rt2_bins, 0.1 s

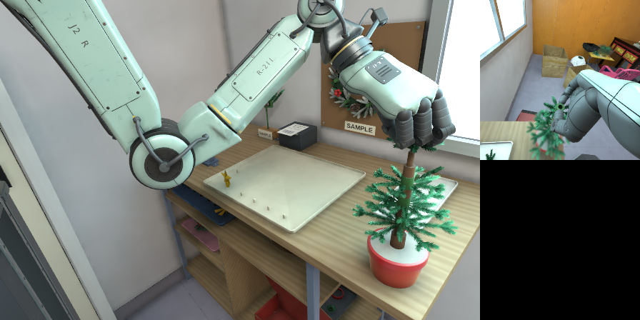R 535 -251 301, 36 -9 -93, -23 -97 0, 6, tips 22 37 128, 24 71 131, 8 53 80, -13 50 71. Camera 73 -480 521, 44 78 -44, 84 -54 -12

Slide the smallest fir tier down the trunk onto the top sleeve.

0 128 128 125 128 128 128 250 128 128 128 128 128 128 128 128 128 128 128 128
